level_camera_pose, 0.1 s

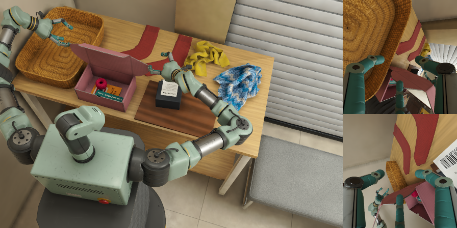R -13 1138 897, -49 47 74, -32 69 -65, 76, tips 0 -46 147, 40 23 147, -39 23 147. L -461 1123 1040, 69 69 22, 43 -63 65, 77, tips 0 46 147, 41 -23 146, -40 -23 146. Base. Camera 2128, 3 87 49, 100 -4 0
R497784474451547574468569435076t500500500i500500500m500500500 L385781510569569522543437565077t500500500i500500500m500500500 B500500500

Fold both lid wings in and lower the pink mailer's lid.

R494785472451547574468569435077t500500499 L385781507569569521543437565077t500500499i500499500m500499500
